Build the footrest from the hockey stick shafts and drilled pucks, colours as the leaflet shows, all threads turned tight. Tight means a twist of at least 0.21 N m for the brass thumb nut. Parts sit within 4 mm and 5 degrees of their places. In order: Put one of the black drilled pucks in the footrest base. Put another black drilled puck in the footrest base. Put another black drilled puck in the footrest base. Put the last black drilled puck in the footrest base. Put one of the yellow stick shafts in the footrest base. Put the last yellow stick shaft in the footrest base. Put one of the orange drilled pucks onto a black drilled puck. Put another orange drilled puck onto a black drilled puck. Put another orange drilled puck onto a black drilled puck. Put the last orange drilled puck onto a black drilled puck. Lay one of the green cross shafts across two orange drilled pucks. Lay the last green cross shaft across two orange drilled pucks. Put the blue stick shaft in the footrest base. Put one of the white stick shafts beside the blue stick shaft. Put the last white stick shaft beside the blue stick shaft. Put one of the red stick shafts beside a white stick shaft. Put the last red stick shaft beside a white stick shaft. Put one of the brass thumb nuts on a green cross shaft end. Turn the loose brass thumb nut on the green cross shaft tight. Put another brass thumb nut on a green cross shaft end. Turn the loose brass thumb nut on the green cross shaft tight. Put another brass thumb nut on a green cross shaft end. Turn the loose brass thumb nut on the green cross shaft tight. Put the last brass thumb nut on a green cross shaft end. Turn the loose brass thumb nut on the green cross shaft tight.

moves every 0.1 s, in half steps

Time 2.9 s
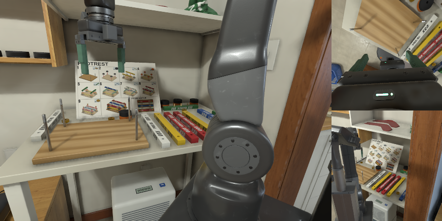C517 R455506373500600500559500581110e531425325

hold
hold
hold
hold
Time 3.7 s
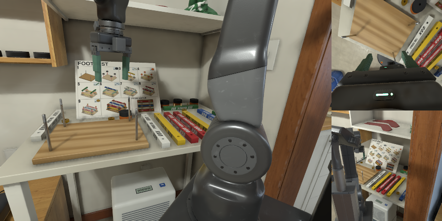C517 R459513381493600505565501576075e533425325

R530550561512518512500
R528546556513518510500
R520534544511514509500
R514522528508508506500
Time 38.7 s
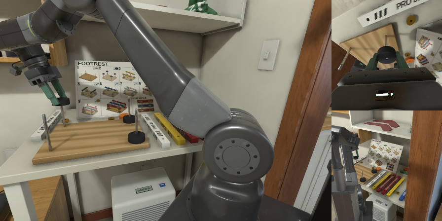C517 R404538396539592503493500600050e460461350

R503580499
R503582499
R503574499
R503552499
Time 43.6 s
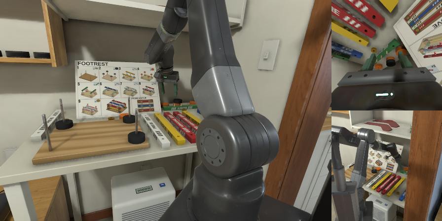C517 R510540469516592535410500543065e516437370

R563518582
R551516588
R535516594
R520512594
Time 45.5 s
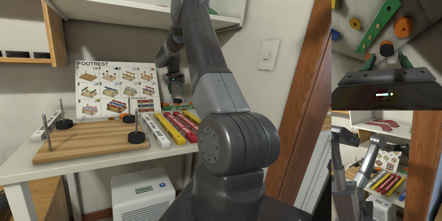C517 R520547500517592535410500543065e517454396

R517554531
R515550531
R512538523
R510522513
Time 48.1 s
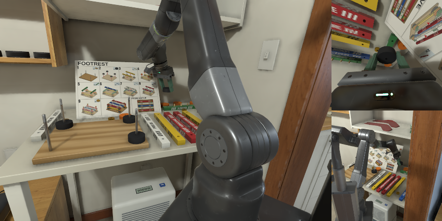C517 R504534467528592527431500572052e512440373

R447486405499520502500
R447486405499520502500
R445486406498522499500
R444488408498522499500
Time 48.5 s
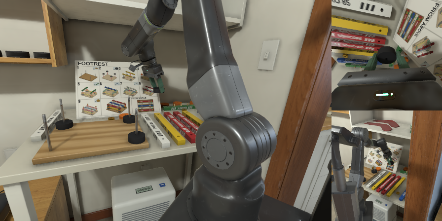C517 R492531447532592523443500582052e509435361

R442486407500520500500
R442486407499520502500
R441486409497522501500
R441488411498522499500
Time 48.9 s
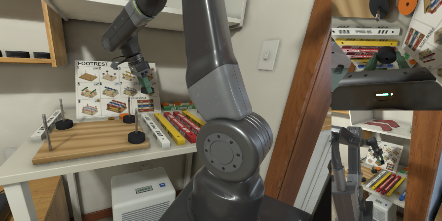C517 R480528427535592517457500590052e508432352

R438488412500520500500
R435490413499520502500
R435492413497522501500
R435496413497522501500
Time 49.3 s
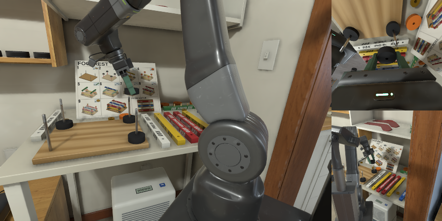C517 R466527408538592512471500596052e504431345

R433500414499522502500
R433500414500520500500
R432500416498520499500
R429500417497522501500
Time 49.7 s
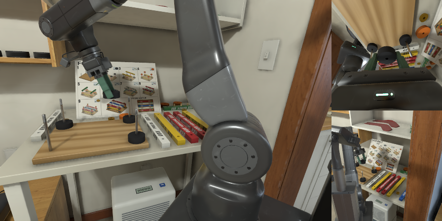C517 R452527389539592506487499599052e499432340

R428500419499522502500
R428500419499520502500
R428500419497520501500
R426500420497522501500
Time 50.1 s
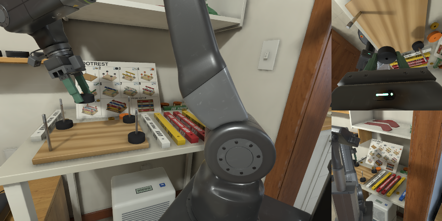C517 R436527371539592500502499600052e491435336

R425502422497522501500
R427502422500520500500
R435502433500518500500
R452504451497514501500
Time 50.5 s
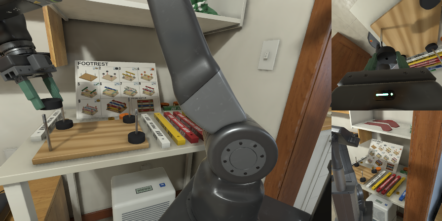C517 R421527355539592494517499599052e481440332

R473504473497508501500
R491500490
hold
hold
R502500501
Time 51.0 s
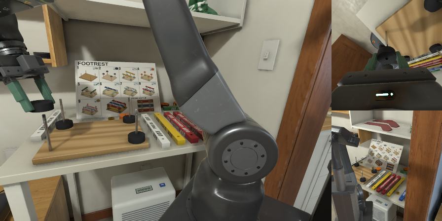C517 R419528353539592493519500598052e479441331

hold
hold
R504500502
R505500504
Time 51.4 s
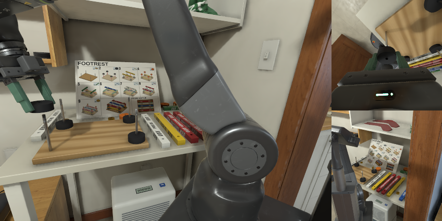C517 R419528353539592492519500598052e479441331

hold
hold
hold
R503502499
R505506498
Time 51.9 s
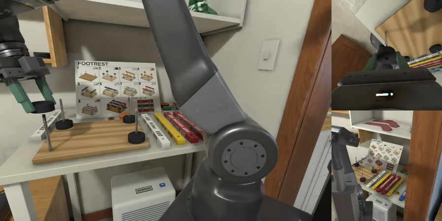C517 R419529354539592493519500598052e479441331

R504510500
R503512499
R502516501
R503516499
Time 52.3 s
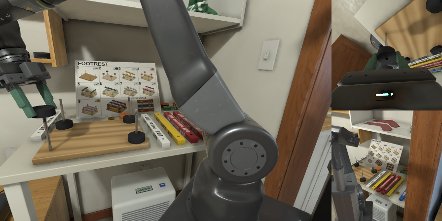C517 R419532353539592492519500598052e478442331

hold
R503500499
hold
hold
R503520499
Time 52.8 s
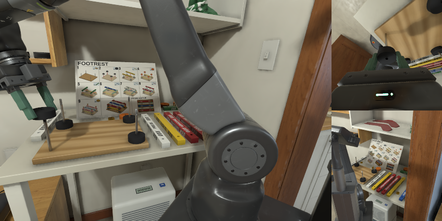C517 R419533353538592493519500598052e477442331

R503546499
R502568501
R503582499500500500490
R503582499500500500490
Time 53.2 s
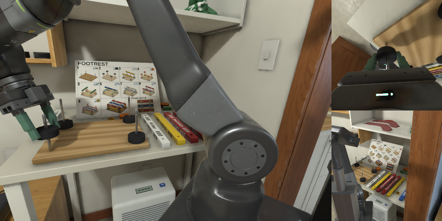C517 R419549353539592493519500598055e472446332

R503574499499500502490
R503552499
R503530499
hold
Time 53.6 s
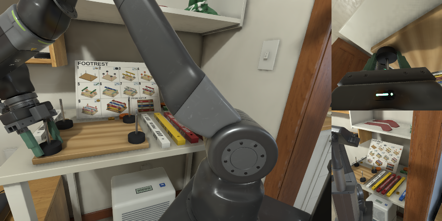C517 R419560353538592493519500598056e467450332

R502502501
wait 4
R502498501
hold
hold
hold
R503498499500500500510
R503498499500500500508
hold
hold
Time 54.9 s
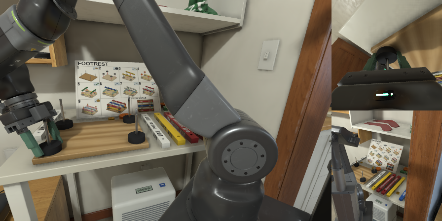C517 R419559353538592493519500598064e467450332

hold
hold
R504488502
R504458502
R506428502501504503500
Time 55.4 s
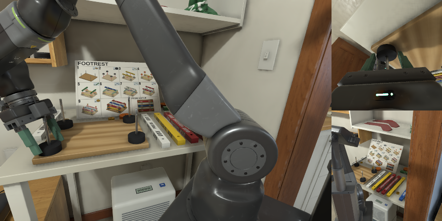C517 R419556353538592493519500598065e469449332

R515410506502514505500
R523402512501522507500
R528400516502526510500
R538412523504528511500
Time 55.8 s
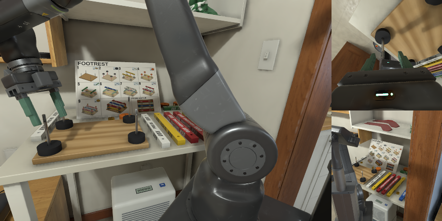C517 R423535356532594489533500594065e483439333

R559444534505528509500
R578478547505528509500
R588500554505528509500
R590508554505526509500
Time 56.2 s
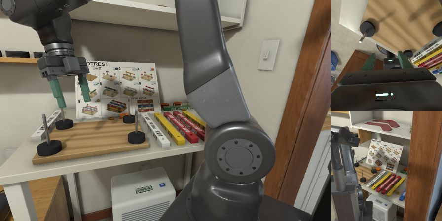C517 R438528366522597486553500585065e499431335

R588512554506524507500
R588514554506524507500
R589514556508526508500
R589512556508526508500
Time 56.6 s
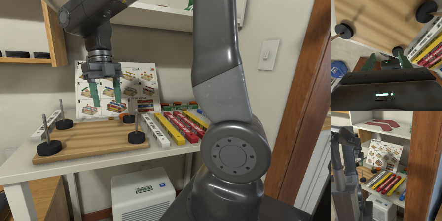C517 R457531378513598487568501573065e513428336

R590512554508526506500
R590514554509524504500
R589514556509524504500
R589512556509526504500
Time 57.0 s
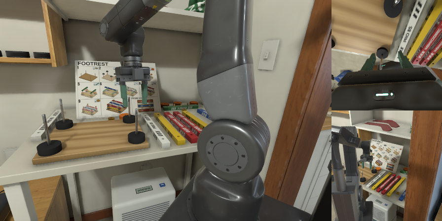C517 R477534391506599491581501559065e522426335

R589512556509526504500
R589514556509524504500
R586514557510524502500
R578512551510522502500
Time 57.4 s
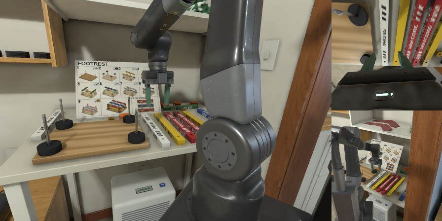C517 R496537403501600496591501542065e527426336

R559508539508518501500
R540504524504512500500
R519502512
hold
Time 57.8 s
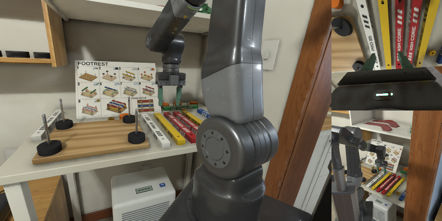C517 R506539409500600499594501533065e528426338

R500500500
hold
R500500500502500501500
hold
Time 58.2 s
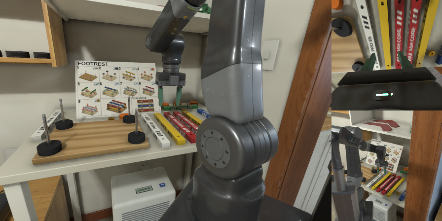C517 R506539410500600500594500533065e528426338

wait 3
R499498497
hold
hold
R499520497500500500481
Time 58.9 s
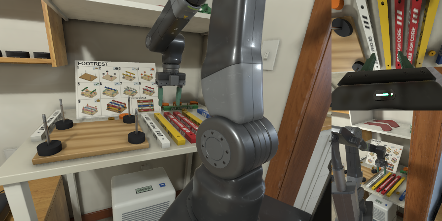C517 R505539410500600500594500533065e528426338

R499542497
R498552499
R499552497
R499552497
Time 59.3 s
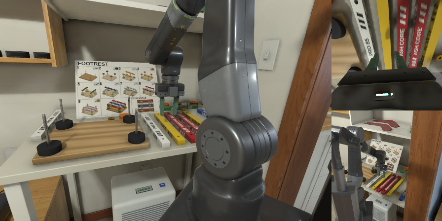C517 R505551409500600500594500533046e524427344

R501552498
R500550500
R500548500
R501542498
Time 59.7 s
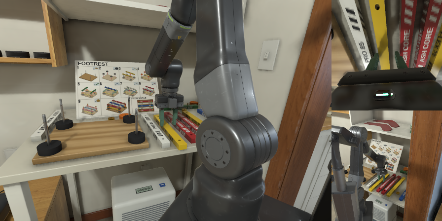C517 R505561409499600500594501533045e519430353

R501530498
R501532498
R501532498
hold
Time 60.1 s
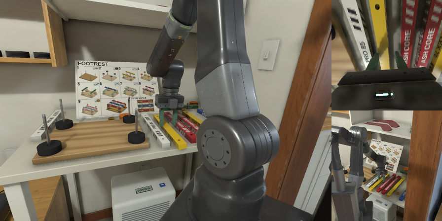C517 R505561409496600500594503533046e519430354

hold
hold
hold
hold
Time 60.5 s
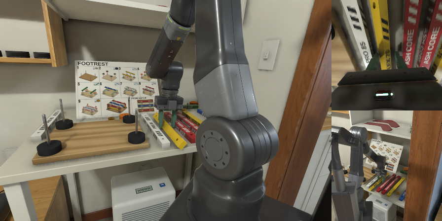C517 R504564409497600499594503533046e519431355

hold
R503480499
R501456498
R501442498
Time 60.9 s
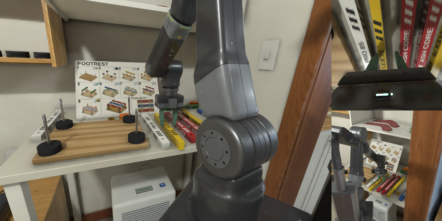C517 R505559409499600500594501533046e519430353

R501440498
R501452498
R501470498
R500484500
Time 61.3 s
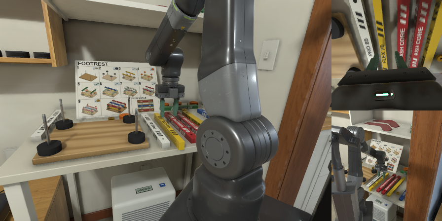C517 R505550409500600500594500533046e524427345

hold
hold
hold
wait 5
R477512518500500500491
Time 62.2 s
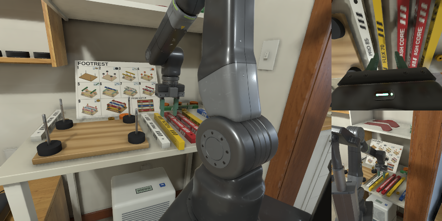C517 R505550410500600500594500533046e524427345

R458526536
R465550531
R483566514500502500500
R494556504
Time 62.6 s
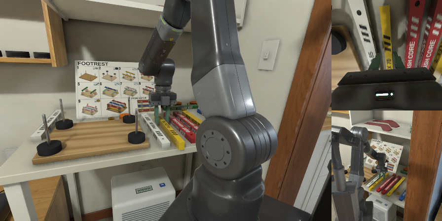C517 R498562415500600499595500532037e516432357

R500536500
R502516496
hold
hold
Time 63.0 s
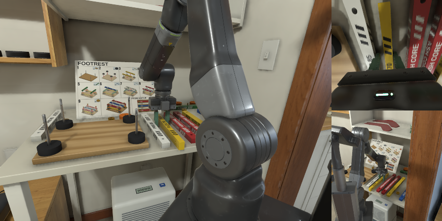C517 R498565415500600500595500532037e513433360

hold
R501500498500500500463
hold
hold
hold
